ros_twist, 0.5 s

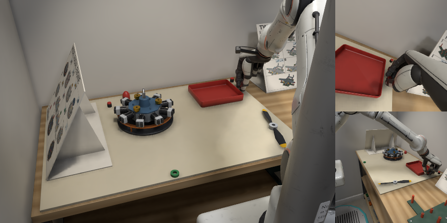R 780 -265 48, 6 8 -99, 97 -25 4, 7, tips 22 53 177, 34 80 178, 9 83 179, -14 57 88, -30 56 79. Base. Camera -248 370 628, 82 -24 -52, -29 -96 -2

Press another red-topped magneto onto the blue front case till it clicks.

twist: {linear: {x: -0.024, y: 0.184, z: 0.099}, angular: {x: 0.00, y: 0.01, z: 0.50}}
gripper: {position: 0.000}
thumb: {thumb_x: 0.001, thumb_y: 0.008, thumb_z: -0.003}
index: {index_x: -0.001, index_y: -0.004, index_z: -0.002}
middle: {middle_x: 0.000, middle_y: -0.003, middle_z: -0.003}
ring: {ring_x: -0.001, ring_y: 0.003, ring_z: -0.010}
little: {little_x: -0.002, little_y: 0.004, little_z: -0.009}
cmd_vel: {linear: {x: 0.000, y: 0.000}, angular: {z: 0.000}}
